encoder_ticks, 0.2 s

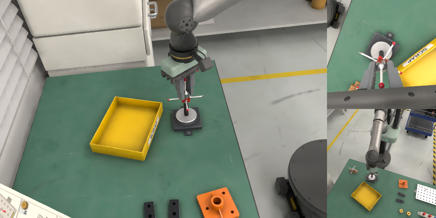R joints -12 44 -2 68 1 68 66, 667 120 112, 0 0 -100, 83 56 0, 20. Torso joints 453. Camera 715 765 696, 2 -71 -70, -99 6 -8
1913,2543,2029,2823,2061,2824,2800,20,453

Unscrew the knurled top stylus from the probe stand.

1948,2543,2091,2824,2015,2823,2531,0,453
